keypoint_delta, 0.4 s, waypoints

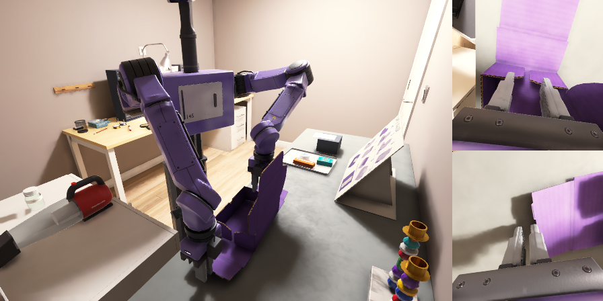R -66 495 386, -1 100 -1, 52 2 86, 13. L 119 463 688, 0 100 0, 86 0 -51, 44. Base. Camera 535, -1 41 91, 100 2 0

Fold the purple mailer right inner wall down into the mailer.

R499471495533501557536480562 L500508501503500498495499503 B500500500
